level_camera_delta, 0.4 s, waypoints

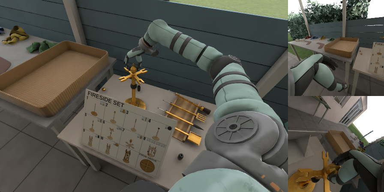R -31 394 550, 1 100 0, -99 1 10, 26, tips 12 20 104, 20 59 105, 5 59 105. L -547 381 27, 57 76 31, 48 0 -87, 46, tips 13 -10 105, 18 -68 105, 3 -69 105. Base. Head -39 44. Camera 702, 4 73 68, 100 -5 0

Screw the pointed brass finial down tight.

R500500501501592501485t502519495i498489497m500491497 L500500500500500500501t500500500i500501500m500500500 B500500500
